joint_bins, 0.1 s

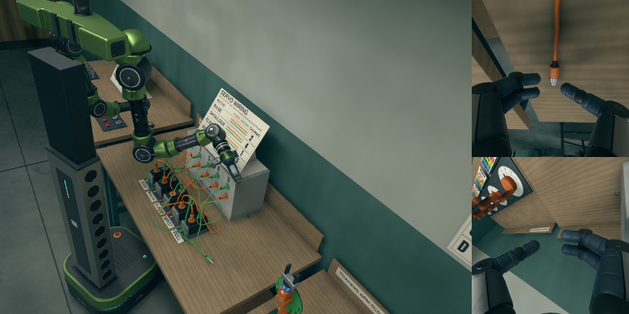R joints 58 -1 121 -57 -74 -103, 222 -698 365, 2 -62 -78, 67 58 -45, 29, tips 0 -24 129, 12 23 131, -12 23 130. L joints 0 7 71 26 -106 62, 426 194 47, -13 15 -98, -54 -84 -5, 28, tips 0 23 129, 12 -22 131, -12 -22 130. Torso joints 825. Base. Camera -805 -1293 1359, 69 42 -59, 59 -80 11

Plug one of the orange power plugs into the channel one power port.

128 128 128 128 128 128 59 128 128 128 128 128 128 128 128 128 128 128 127 128 129 128 57 128 128 128 128 128 128 128 128 128 128 128 128 128
